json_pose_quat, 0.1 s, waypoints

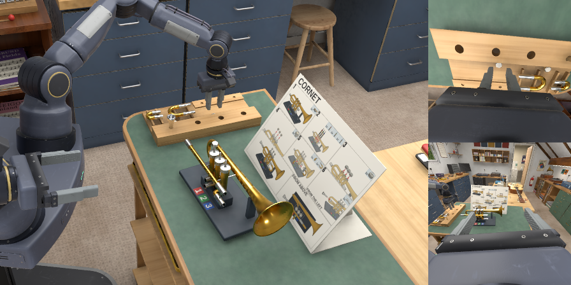R 292 -262 399, 86 48 -15, 50 -86 13, 110. L 513 434 66, 0 0 -100, -90 -44 0, 28. Base. Camera 542 -982 1130, -1 76 -65, 99 7 7
{"right": {"position": [0.292, -0.262, 0.399], "rotation": [0.123, -0.718, -0.240, -0.641], "gripper": 0.110}, "left": {"position": [0.513, 0.434, 0.066], "rotation": [0.001, 0.849, -0.529, -0.002], "gripper": 0.028}, "base": [0.000, 0.000, 0.000]}

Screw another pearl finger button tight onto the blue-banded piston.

{"right": {"rotation": [0.123, -0.718, -0.239, -0.642]}, "left": {"position": [0.513, 0.433, 0.052], "rotation": [-0.002, 0.845, -0.535, 0.001]}}
